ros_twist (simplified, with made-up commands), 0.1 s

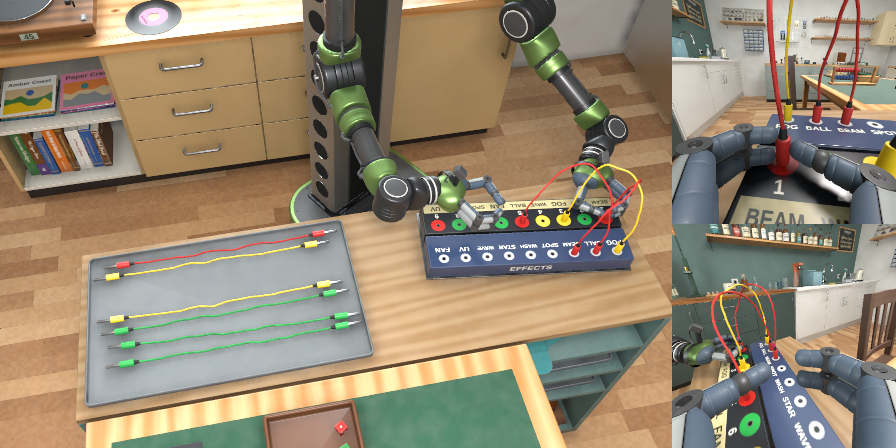R 529 -177 166, 86 49 -14, 50 -87 3, 22, tips 0 -21 130, 12 19 130, -12 19 130. L 666 61 62, 82 -56 -11, -57 -82 -7, 11, tips 0 14 126, 12 -14 130, -12 -15 130. Base. Camera 922 -993 1269, -44 39 -81, 67 74 0

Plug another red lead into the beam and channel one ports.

right_twist: {linear: {x: 0.000, y: 0.000, z: 0.000}, angular: {x: 0.00, y: 0.00, z: 0.00}}
right_gripper: {position: 0.022}
right_thumb: {thumb_x: 0.000, thumb_y: 0.000, thumb_z: 0.000}
right_index: {index_x: 0.000, index_y: 0.000, index_z: 0.000}
right_middle: {middle_x: 0.000, middle_y: 0.000, middle_z: 0.000}
left_twist: {linear: {x: -0.013, y: 0.011, z: 0.000}, angular: {x: 0.00, y: 0.00, z: 0.00}}
left_gripper: {position: 0.027}
left_thumb: {thumb_x: 0.000, thumb_y: 0.000, thumb_z: 0.000}
left_index: {index_x: 0.000, index_y: -0.010, index_z: -0.002}
left_middle: {middle_x: 0.000, middle_y: 0.000, middle_z: 0.000}
cmd_vel: {linear: {x: 0.000, y: 0.000}, angular: {z: 0.00}}
